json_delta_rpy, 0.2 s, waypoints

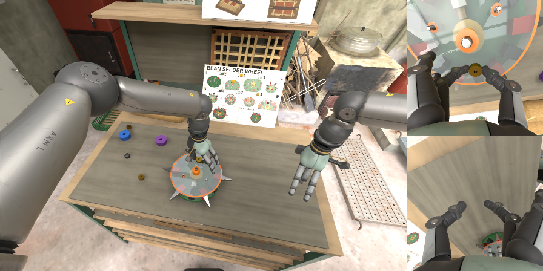R 477 -359 140, -1 0 -100, -90 43 1, 34, tips 0 -27 145, 23 102 129, 0 25 147, -23 101 131. L 579 19 82, 1 1 -100, 46 89 2, 20, tips 0 20 145, 23 -78 145, 0 -17 146, -23 -78 145. Base. Head 0 48. Camera 135 -3 731, 67 0 -75, 0 -100 0

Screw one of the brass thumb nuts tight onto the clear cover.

{"right": {"position": {"x": 0.2, "y": 0.1, "z": -0.2}, "rotation": {"roll": 0.1, "pitch": 0.0, "yaw": 0.0}, "thumb": {"thumb_x": 0.0, "thumb_y": -0.4, "thumb_z": 0.1}, "index": {"index_x": 0.0, "index_y": 0.9, "index_z": 0.3}, "middle": {"middle_x": 0.0, "middle_y": 0.3, "middle_z": -0.7}, "ring": {"ring_x": 0.0, "ring_y": 2.3, "ring_z": -2.3}}, "left": {"position": {"x": -0.1, "y": 0.4, "z": -0.2}, "rotation": {"roll": -0.2, "pitch": 0.0, "yaw": -8.7}, "grip": 0.04, "thumb": {"thumb_x": 0.0, "thumb_y": 0.0, "thumb_z": -1.0}, "index": {"index_x": 0.0, "index_y": 0.3, "index_z": -0.2}, "middle": {"middle_x": 0.0, "middle_y": 1.0, "middle_z": 0.0}, "ring": {"ring_x": 0.0, "ring_y": 0.4, "ring_z": 0.2}}, "base": {"forward": 0.0, "left": 0.1, "turn_left": 0.0}}
